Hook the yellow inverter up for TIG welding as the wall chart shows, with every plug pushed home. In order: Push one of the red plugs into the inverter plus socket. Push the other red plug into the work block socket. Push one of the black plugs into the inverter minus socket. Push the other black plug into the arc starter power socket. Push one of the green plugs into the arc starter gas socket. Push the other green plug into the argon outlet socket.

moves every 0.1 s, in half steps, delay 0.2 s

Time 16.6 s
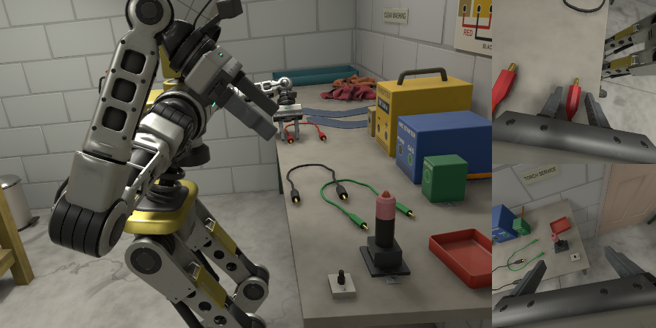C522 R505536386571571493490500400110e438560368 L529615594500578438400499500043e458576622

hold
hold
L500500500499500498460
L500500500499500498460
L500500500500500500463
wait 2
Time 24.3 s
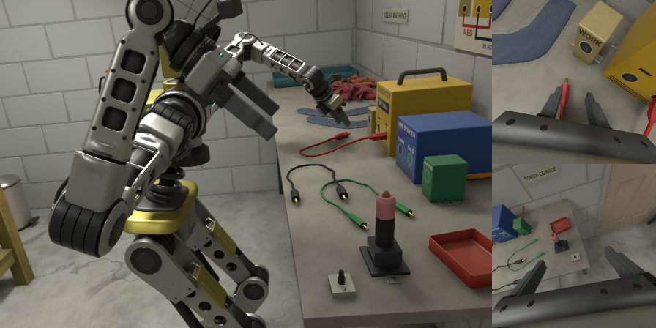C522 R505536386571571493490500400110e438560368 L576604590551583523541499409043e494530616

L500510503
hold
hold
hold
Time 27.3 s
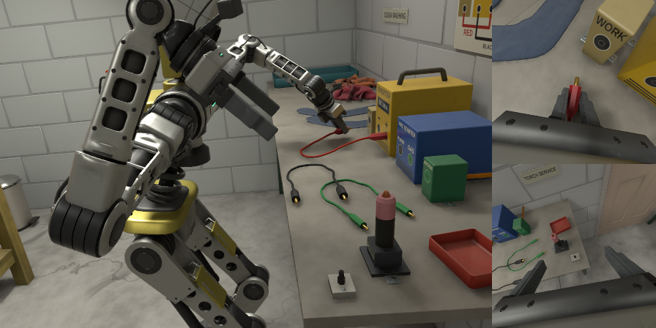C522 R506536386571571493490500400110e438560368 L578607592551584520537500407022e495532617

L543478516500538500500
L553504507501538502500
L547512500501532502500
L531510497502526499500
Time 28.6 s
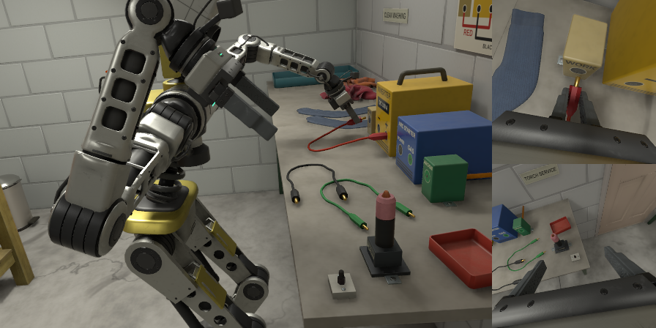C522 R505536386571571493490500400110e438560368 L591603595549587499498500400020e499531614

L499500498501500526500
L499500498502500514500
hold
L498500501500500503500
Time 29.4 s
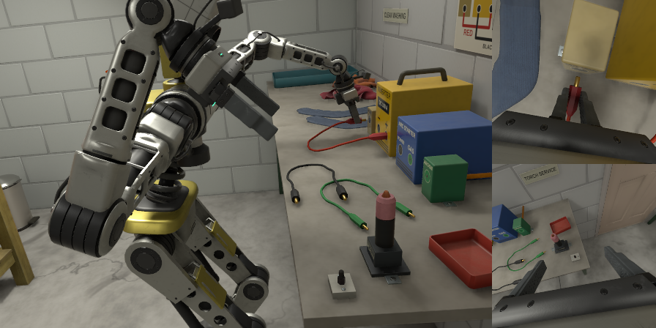C522 R506536386571571493490500400110e438560368 L591603595530595499498500400020e507529608

L506500500
L513500500500498497500
L516498500
L516500500
L514500501
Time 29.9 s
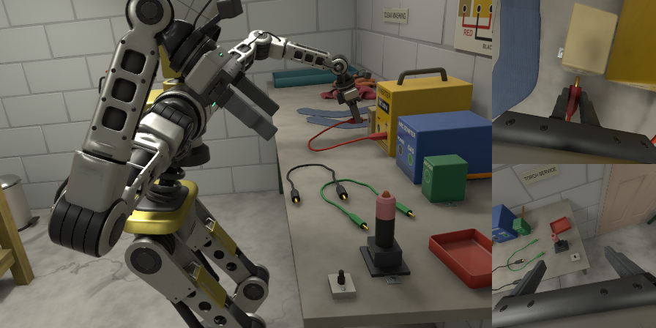C522 R506536386570571493490500400110e438560368 L593603595531595499499500400020e508529607

L510500499
hold
L503498500
hold
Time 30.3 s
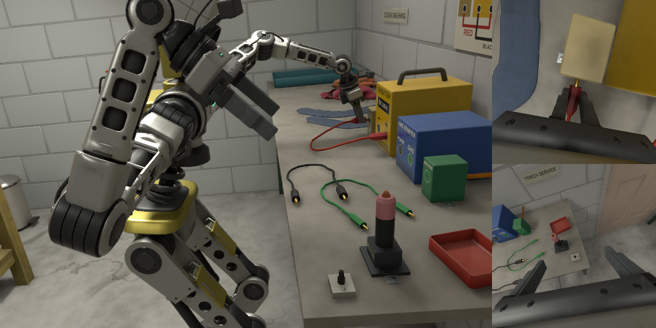C522 R505536386571571493490500400110e438560368 L595603595531595500499500400020e510529606

hold
L507500499
L516500500
L528500500
L538500499
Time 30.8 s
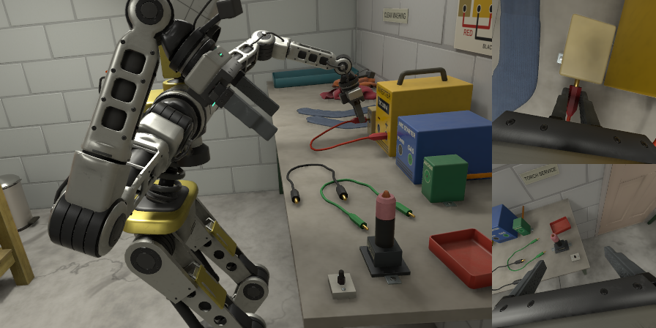C522 R505536386571570493490500400110e438560368 L596603595531595500499500400020e511529605

L536500499
L537500500
L534500500
hold
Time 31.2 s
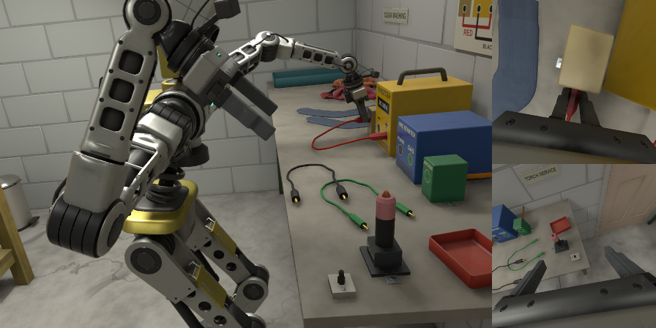C522 R505536386571570493490500400110e438560368 L598603595528596499499500400020e515531602

hold
L533500499
L520500499
L507500499
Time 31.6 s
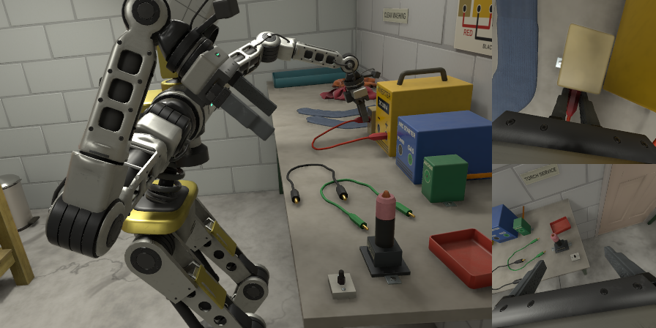C522 R505536386571570493490500400110e438560368 L598603596527596499498500400020e515531601

L502500499
L496500498500500494500
hold
L496498498
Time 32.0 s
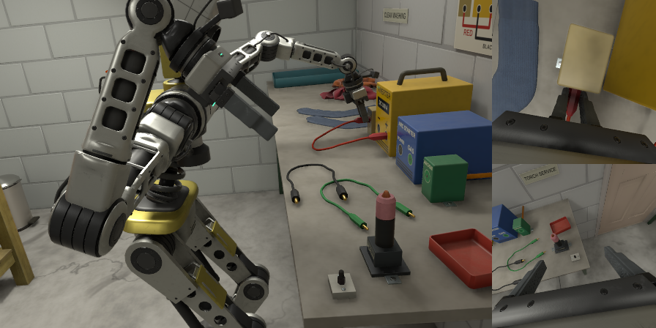C522 R506536386570571493490500400110e438560369 L598603595530595500499500400020e513530603

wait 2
L497500500499500498522
L497500500
L499498498
R500500500 L499498498
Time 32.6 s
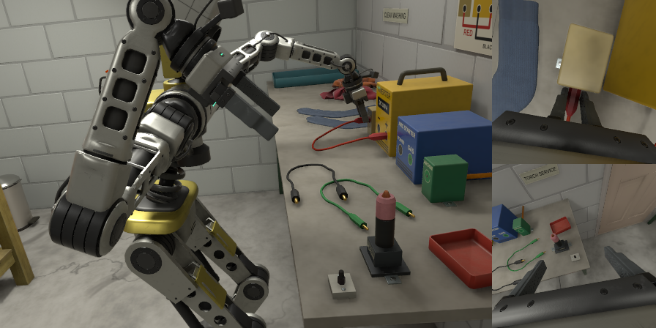C522 R505536386571571493490500400110e438560368 L598603595531595499499500400042e513530604

L496488501
L490472501
L476444499500500497500
L459422498500500494500
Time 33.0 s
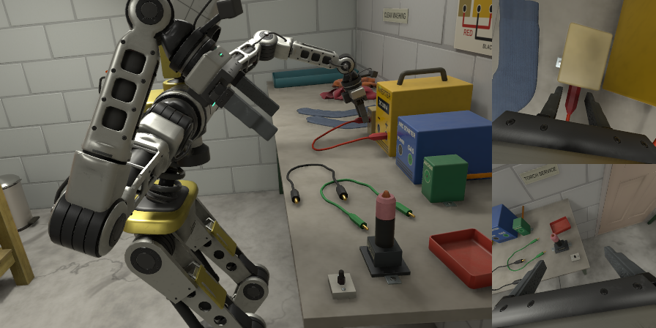C522 R505536386570571493490500400110e438560368 L597601595531595499499500400042e511528605

L444416495501502492500
L432422494499504490500
L421434493499502490500e408518552
L413446493499502490500
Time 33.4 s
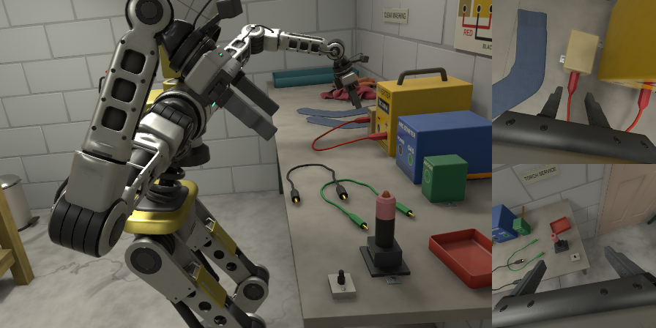C522 R505536386571571493490500400110e438560368 L587585595536593499498500400042e495523613

L407456492499502490500
L404462492499504490500
L404466489499504490500
L406468488499504490500e485662504
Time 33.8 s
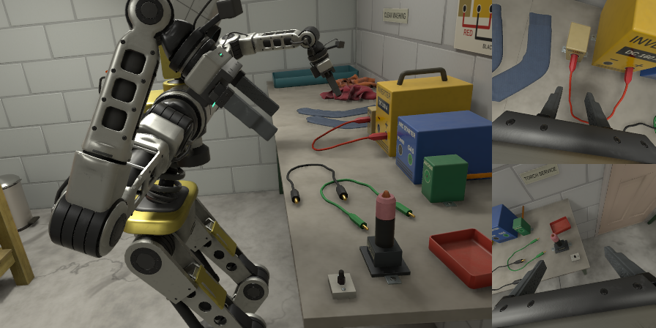C522 R505536386570571493490500400110e438560368 L568573593544590498496500400042e477540624

L406468491499502490500
L403468493499500490500e490588485
L408466494499502490500e475548492
L415466496501502492500e472522498
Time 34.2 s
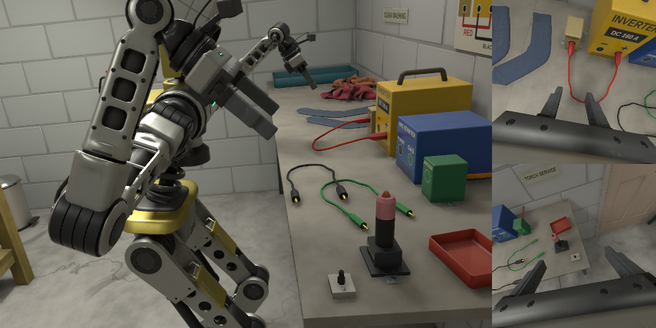C522 R505536386571571493490500400110e438560368 L547565591553585496493499400042e474570623

L434470496501502492500e476512499
L456478495499504493500e482508500
L477488498499502496500e484504500
L490496501500500497500e487500500
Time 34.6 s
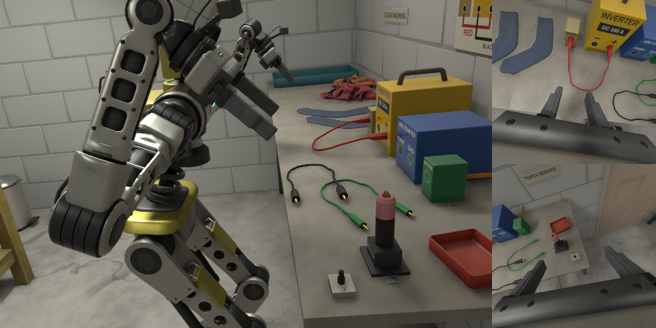C522 R505536386570571493490500400110e438560368 L531558590560580495491500400042e469574623

hold
hold
hold
hold
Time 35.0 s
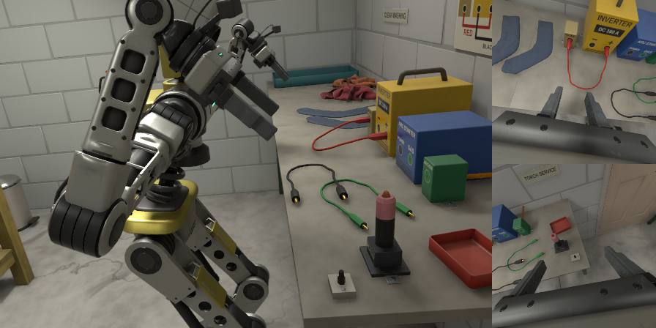C522 R505536386571571493490500400110e438560368 L529557590562578495491500400042e467574623

L502502499499502498500
L505504496497504500500
L508506494496504501500
L511508491496506501500e506508498
L514512488494508502500e516514494
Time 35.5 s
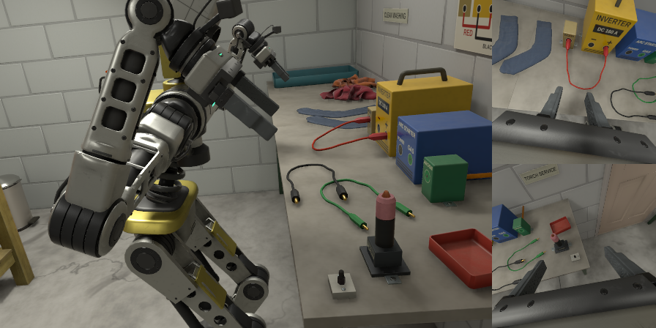C522 R505536386571571493490500400110e438560368 L530558589562578492489499401042e467574622

L520514486491510502500e513516494
L521516482490510501500e512518493
L523520478490512501500e515522490
L526520472488516502500e519522489
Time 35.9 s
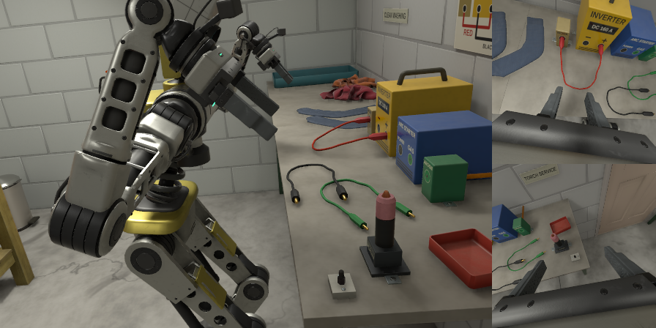C522 R505536386570571493490500400110e438560368 L533560586560579484483493402042e470578621

L531522466486518502500e522524486
L535524460487518500500e528526484
L535522455487520500500e528528484
L537522448486522499500e531524481
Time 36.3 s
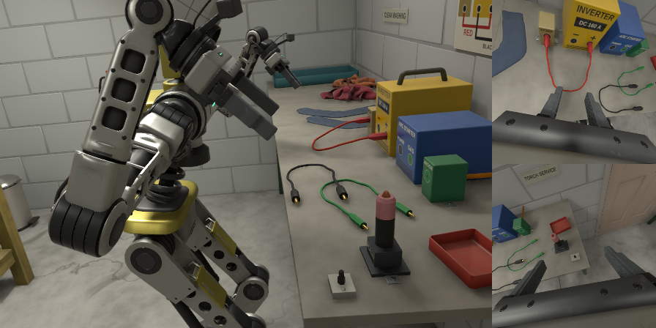C522 R505536386571571493490500400110e438560368 L539565579556577470471484406042e475583618

L538522439486524499500e537522479
L538522434486526499500e542522475
L537520427487528498500e545520473
L535518418487530498500e546518471
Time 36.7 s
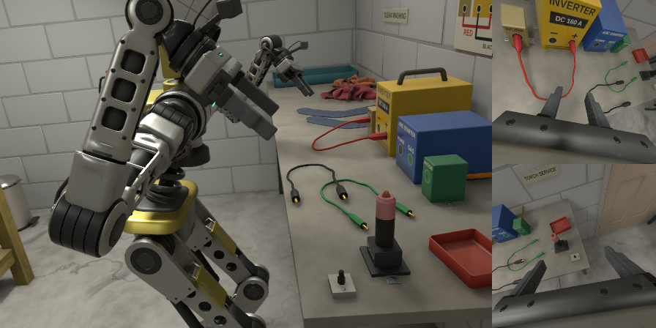C522 R505536386571571493490500400110e438560368 L548570567549573453455475414042e483588614

L532516410489530496500e551514470
L528514406490530495500
L525514403493532495500
L520512399495532494500e553498466
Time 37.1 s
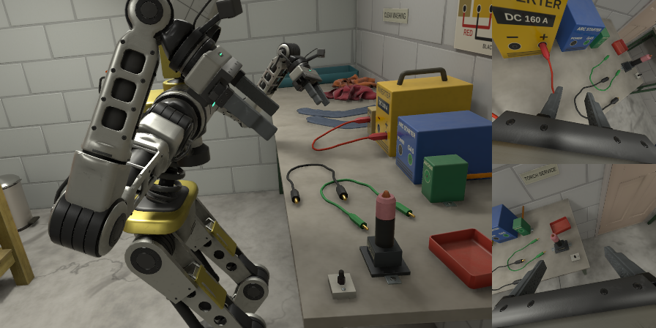C522 R505536386570571493490500400110e438560368 L555574548537568437437469429042e494591607

L514512396496532493500e551492467
L507512397499530493500e553490466
L501514399502530493500e551488465
L497514403504530492500e548484464
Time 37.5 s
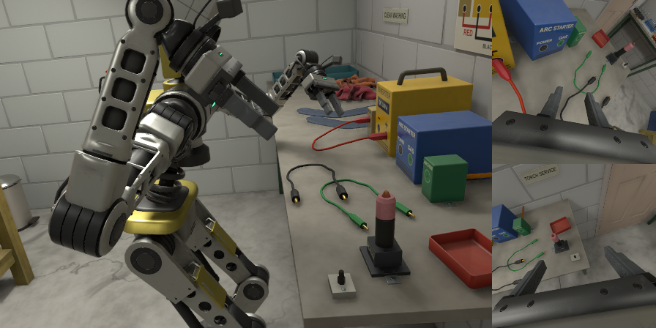C522 R505536386571571493490500400110e438560368 L559577526523565427420470448042e506590599

L492516407505530490500e547480466
L489518412507528489500e543480467
L487522419508526488500e540474469
L486524428509524489500e536472472
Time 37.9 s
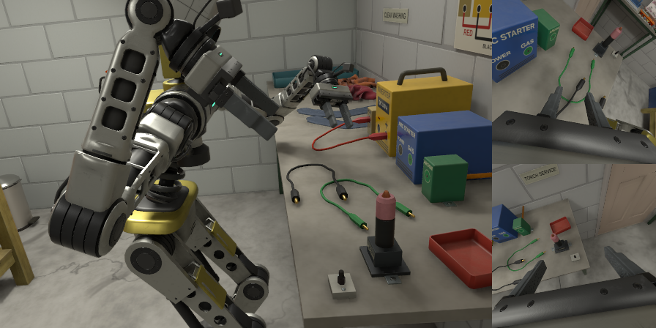C522 R505536386570571493490500400110e438560368 L557581505511566426409477466042e517586591

L486524436511522491500e534472472
L486524446509520489500e529472473
L487526453509518489500e525474477
L488526461511516491500e523474478
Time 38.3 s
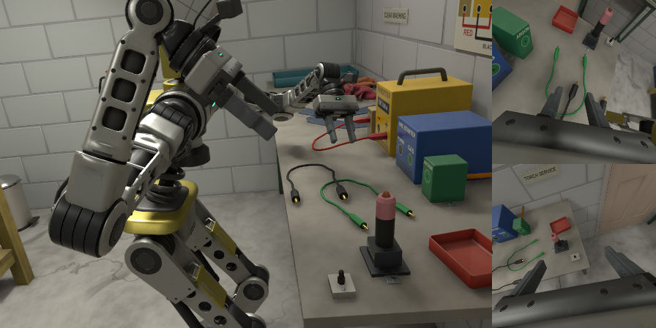C522 R505536386570571493490500400110e438560368 L554586489503571430402487482042e524579584

L489524468511514491500e520474480
L491522474509512492500e516478484
L495520481508510494500e512480487
L496516485508510494500e511484488
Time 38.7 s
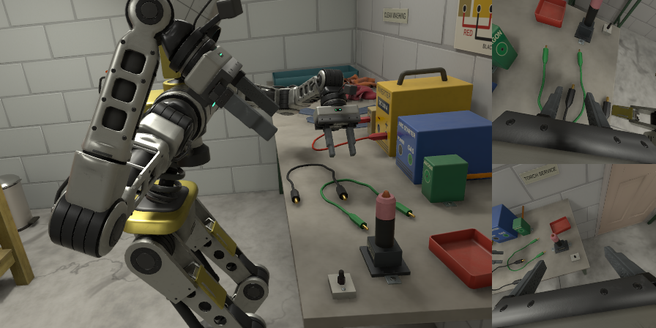C522 R505536386570571493490500400110e438560368 L551592481500577436400495494042e529574580

L497512490506508495500e508488491
L499508493503504497500e505492493
L499506496502502499500e502498499
Le502498499
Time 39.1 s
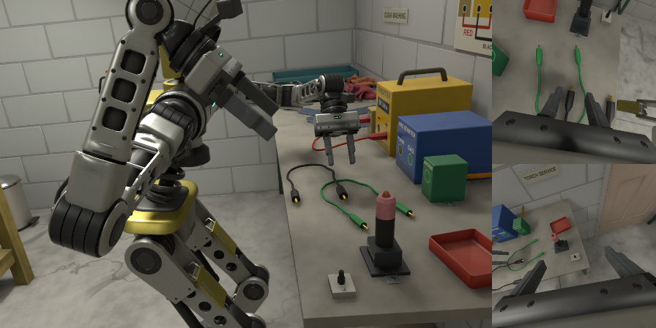C522 R505536386571571493490500400110e438560368 L551595478500580440400499500042e531571577

hold
hold
hold
L500516506
